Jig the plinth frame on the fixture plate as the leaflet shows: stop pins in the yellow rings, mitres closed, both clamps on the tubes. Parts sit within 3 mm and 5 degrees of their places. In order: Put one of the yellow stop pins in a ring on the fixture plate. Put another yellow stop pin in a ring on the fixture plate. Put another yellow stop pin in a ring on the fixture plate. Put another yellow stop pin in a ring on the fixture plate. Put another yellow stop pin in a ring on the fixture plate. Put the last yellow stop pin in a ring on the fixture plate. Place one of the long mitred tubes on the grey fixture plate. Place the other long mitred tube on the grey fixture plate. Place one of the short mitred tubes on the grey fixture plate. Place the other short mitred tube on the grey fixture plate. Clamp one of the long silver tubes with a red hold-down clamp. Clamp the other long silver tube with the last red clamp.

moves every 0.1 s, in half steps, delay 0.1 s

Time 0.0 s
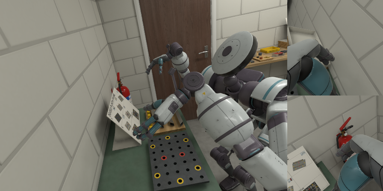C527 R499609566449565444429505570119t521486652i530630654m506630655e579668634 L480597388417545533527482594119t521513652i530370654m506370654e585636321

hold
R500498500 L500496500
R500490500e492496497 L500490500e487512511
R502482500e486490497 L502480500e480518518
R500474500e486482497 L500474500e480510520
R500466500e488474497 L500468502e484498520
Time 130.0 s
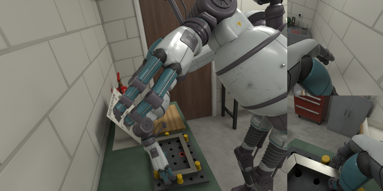C527 R497672379528596499506498400019t521539653i533578654m509578654e534591496 L487534320419559499503506600119t521514652i530370654m506370654e593593308

hold
Rt500500499i500501500m500501500
Ri500501500m500501500
Rt500496500i500505500m500505500
Rt500493501i500506500m500506500
Rt500494501i500504500
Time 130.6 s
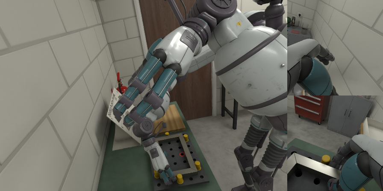C527 R497672379528596499506498400025t521536652i534582655m509582654e534591496 L487534320419559499503506600119t521514652i530370654m506370654e593593308

Rt500498500i500501500m500501500
Ri500499500m500499500
hold
R500494500
R498484500
R496466499
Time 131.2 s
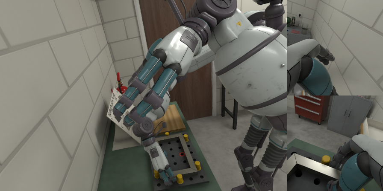C527 R497671379528596499506498400033t521531653i534585655m509585654e534591496 L487534320419559499503506600119t521514652i530370654m506370654e593593308

R496448499
R494436499e489458508
R494434501e487456508
R496448501
R500476500
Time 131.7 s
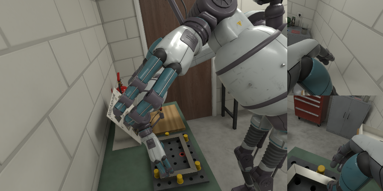C527 R496656379528596499506498400033t521531653i534585655m509585654e531582498 L487534320419559499503506600119t521514652i530370654m506370654e593593308

hold
hold
hold
Rt500498501i500502501m500499500
Rt500489502i498513502m499491495
Rt499474502i494527502m498474473
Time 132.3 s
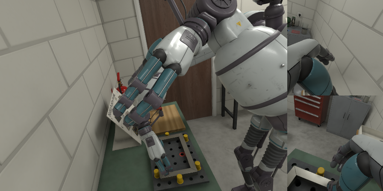C527 R496655379528596499506498400034t521531653i534585655m509585654e531581499 L487534320419559499503506600119t521514652i530370654m506370654e592593308

Rt500463500i491536499m498472454
Rt501470498i494531496m499484452
Rt501480496i496518496m500496472
Ri495507497m502498488
Rm501499493
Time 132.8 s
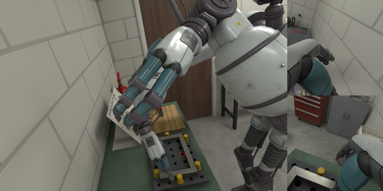C527 R496655379528596499506498400080t522491653i526628654m507556600e531581499 L487534320419559499503506600119t521514652i530370654m506370654e592593308

hold
hold
R500498516500504498500t500507502i500498501
R499496534501508496500t500511502i500495501
R496492564501514494500t500513501i500492500
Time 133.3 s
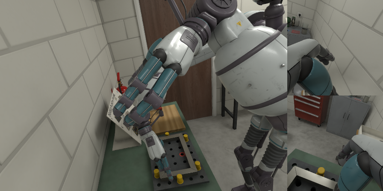C527 R496655380529596499505498400082t522488652i521625654m508555593e531581500 L487534319419559499503506600119t521514652i530370654m506370654e592593308

R496490592499520492500t500512500i500490500e498484605
R496486619500528488500t500510500i500490500e504480634
R498484633498532486500t500509500i500490500e514482646
R499488641498532484500t500510500i500489500e526488650
R497488641496532485500t500510500i500489500e537488645
